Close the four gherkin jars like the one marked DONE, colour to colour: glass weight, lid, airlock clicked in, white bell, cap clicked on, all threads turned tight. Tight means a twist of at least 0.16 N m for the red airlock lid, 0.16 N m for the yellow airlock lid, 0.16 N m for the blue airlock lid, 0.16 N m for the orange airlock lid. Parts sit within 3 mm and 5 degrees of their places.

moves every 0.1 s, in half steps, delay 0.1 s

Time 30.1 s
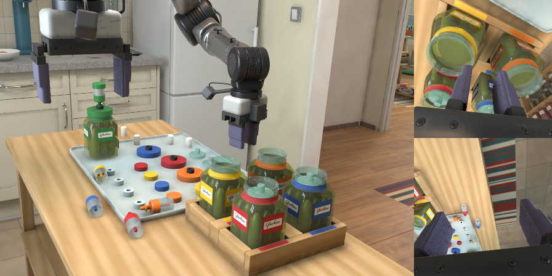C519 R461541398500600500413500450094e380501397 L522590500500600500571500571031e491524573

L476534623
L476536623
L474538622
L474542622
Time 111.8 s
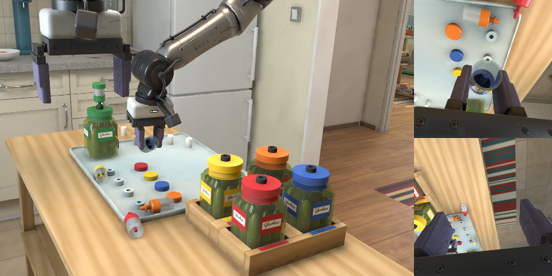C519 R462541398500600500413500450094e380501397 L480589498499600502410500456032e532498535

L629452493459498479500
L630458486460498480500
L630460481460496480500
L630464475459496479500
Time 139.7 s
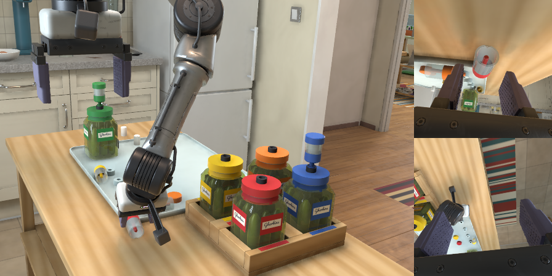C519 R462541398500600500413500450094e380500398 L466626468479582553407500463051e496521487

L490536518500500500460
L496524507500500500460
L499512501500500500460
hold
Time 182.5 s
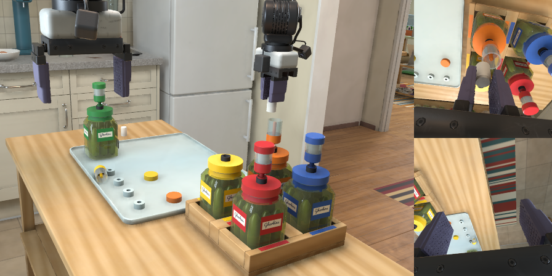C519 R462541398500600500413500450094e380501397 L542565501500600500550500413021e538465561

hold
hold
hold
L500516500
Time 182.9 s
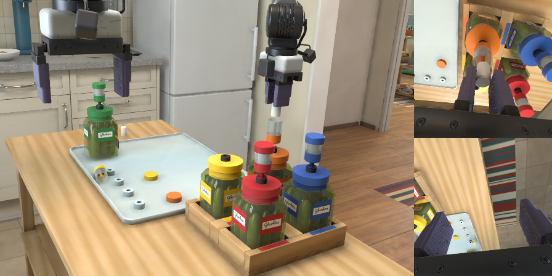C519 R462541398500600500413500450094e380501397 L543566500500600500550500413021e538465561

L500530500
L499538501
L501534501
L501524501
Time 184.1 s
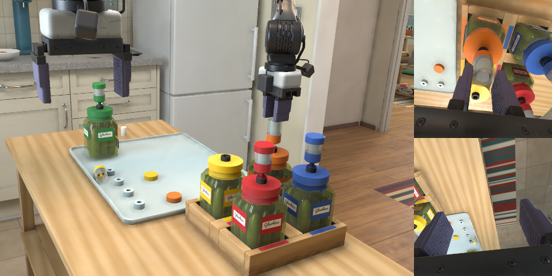C519 R462541398500600500413500450094e380501397 L543574500500600500550500413029e539470557

hold
hold
hold
hold
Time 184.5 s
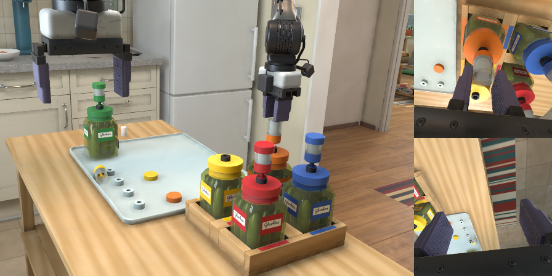C519 R462541398500600500413500450094e380501397 L543574500500600500550500413029e539470557

hold
hold
hold
hold
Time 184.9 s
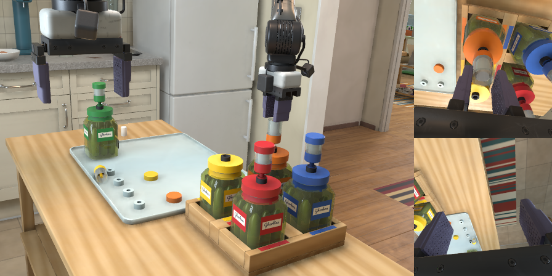C519 R462541398500600500413500450094e380501397 L543574500500600500550500413029e539470557

hold
hold
hold
hold
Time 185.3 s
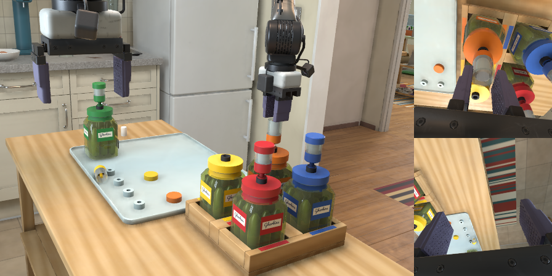C519 R462541398500600500413500450094e380501397 L543574500500600500550500413029e539470557

L494470500
L486442503500500500527
L465450507
L436482513
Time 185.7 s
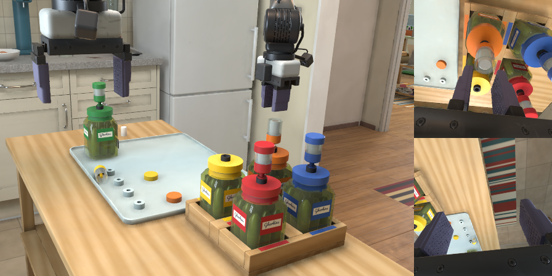C519 R462541398500600500413500450094e380501397 L538566501500600500550500413029e538465561

L409524514
L400554518
L395576517
L400582515
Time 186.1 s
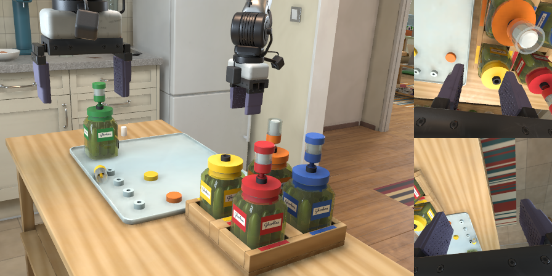C519 R462541398500600500413500450094e380501397 L517578504500600500550500413056e538471559

L405588515e493572456
L411592515e487578453
L414596515
L418598514
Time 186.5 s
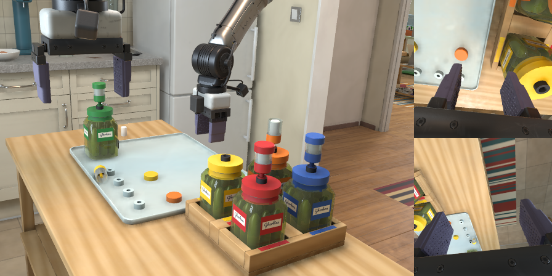C519 R462541398500600500413500450094e380501397 L498597508500600500550500413056e535488550

L424602514
L431602513
L448594510
L466578506
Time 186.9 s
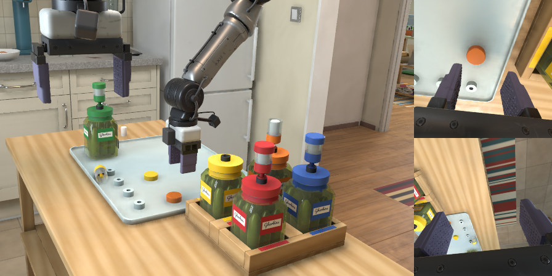C519 R461541398500600500413500450094e380501397 L485618510500600500550500413056e526506543

L484546501
hold
L503500500
hold
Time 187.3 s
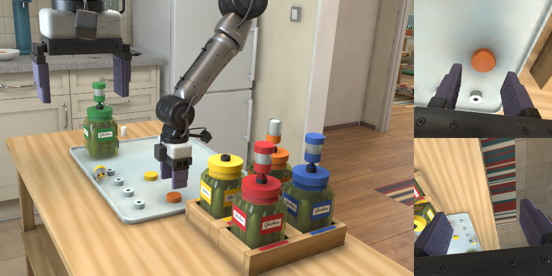C519 R462541398500600500413500450094e380501397 L484622510500600500550500413056e523511542

hold
hold
L500522500
L500546500
L497554500e476532479
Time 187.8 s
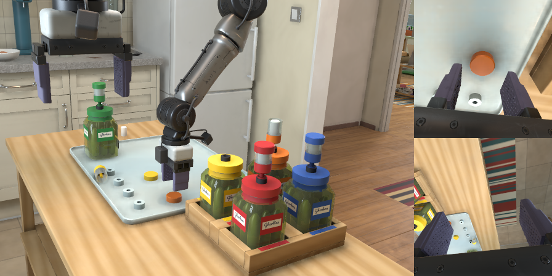C519 R461541398500600500413500450094e380501397 L484628510500600500550500413056e520513540

L499546501500500500460e477526480
L501528501499500499460
L499514501500500500460
hold
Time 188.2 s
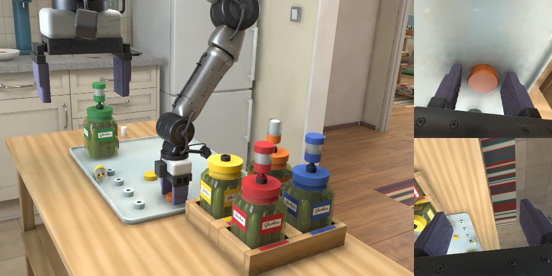C519 R461541398500600500413500450094e380501397 L484633510500600500550500413050e517517538

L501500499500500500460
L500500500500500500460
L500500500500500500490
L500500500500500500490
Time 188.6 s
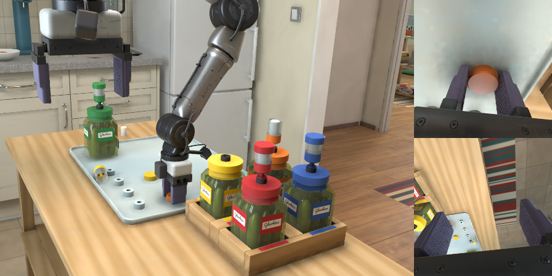C519 R462541398500600500413500450094e380501397 L484633510500600500550500413039e517517538

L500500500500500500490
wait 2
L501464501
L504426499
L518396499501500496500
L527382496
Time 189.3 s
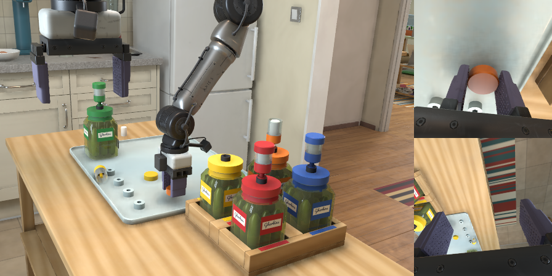C519 R462541398500600500413500450094e380501397 L485623510500600500550500413039e523509542

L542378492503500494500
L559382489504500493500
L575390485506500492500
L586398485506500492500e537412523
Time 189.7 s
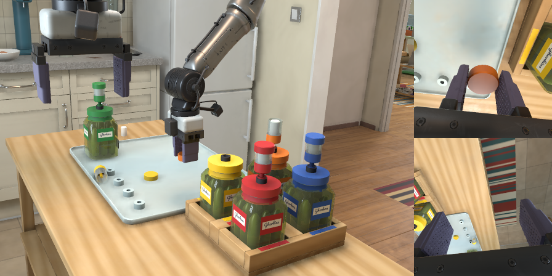C519 R461541398500600500413500450094e380501397 L497596508506600503550500413039e533492549

L596408483506500492500
L605416480506500492500
L612426479506500492500
L616436478504498490500
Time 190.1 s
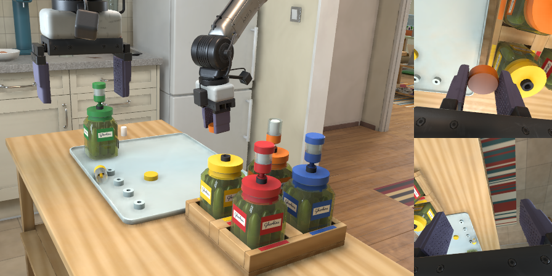C519 R462541398500600500413500450094e380501397 L518578504512599507550500413039e538476554

L616448478504498490500
L609460479506500492500
L579484486
L545506492501500496500
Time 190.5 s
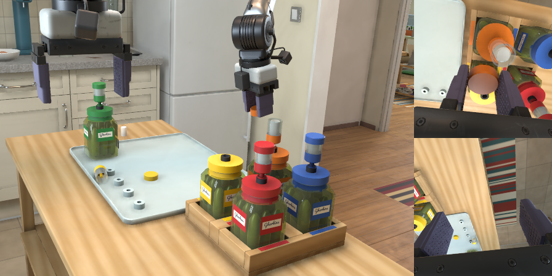C519 R462541398500600500413500450094e380501397 L538570500517598510550500413039e539470556

L517512497
hold
hold
hold
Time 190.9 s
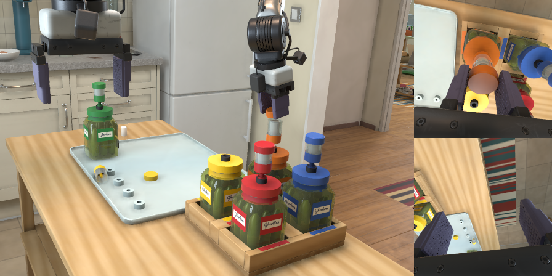C519 R462541398500600500413500450094e380501397 L542571500518598510550500413039e539471555

L499506499507500490500
L499510499511500480500
L497510497509500483500
L500508500506500489500
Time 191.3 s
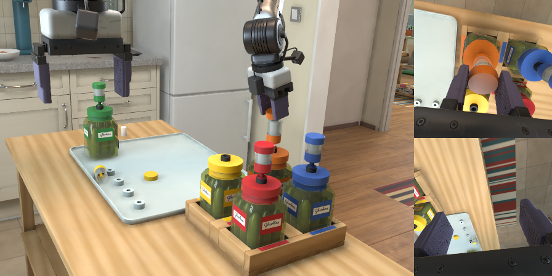C519 R461541398500600500413500450094e380501397 L542573499527595515550500413039e539474552

L503508503
L501508501501500501500
L503506503493500513500
L504504501486500523500
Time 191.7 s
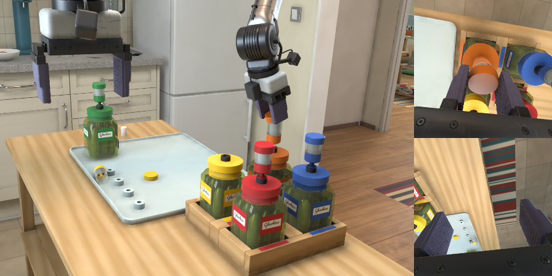C519 R461541398500600500413500450094e380501397 L542574500526595515550500413039e539474552

L504504504483500528500
L501506501484500530500
L501504501484500527500
L500504500484500524500
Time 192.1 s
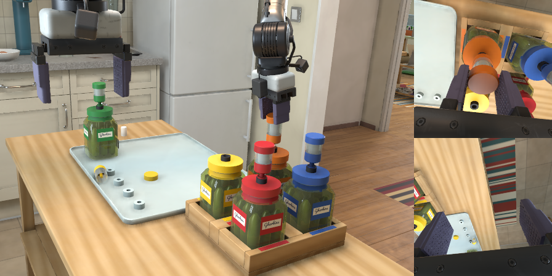C519 R462541398500600500413500450094e380501397 L543575500508600505550500413039e539471556

L500502500490500516500
hold
hold
hold
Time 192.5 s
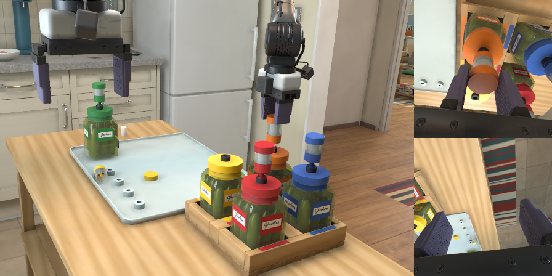C519 R461541398500600500413500450094e380501397 L543576500499600499550500413039e538470557

L500510500
L500520500
L500524500
L500524500
